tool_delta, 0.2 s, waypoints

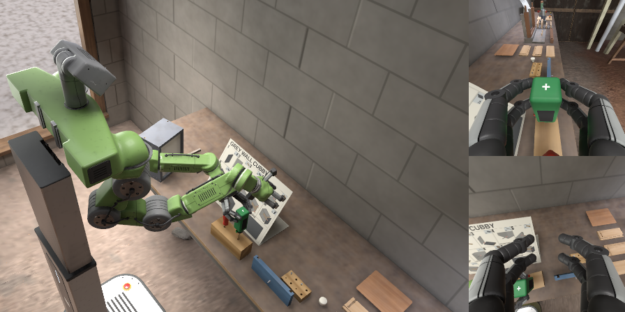R 248 1152 1051, 60 71 37, 52 0 -85, 37, tips 18 -27 147, 18 26 147, -18 27 147, -18 -26 147. L 143 1313 1079, 58 46 -68, -76 0 -65, 35, tips 19 24 146, 18 -27 146, -18 -26 146, -18 25 146. Base. Camera 2340, 6 67 74, 100 -8 0

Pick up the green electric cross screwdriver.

R500500499500500500501t500500500i500500500m500500500r500499500 L538500480500500500485t500464480i500551468m500551468r500450469 B500500500
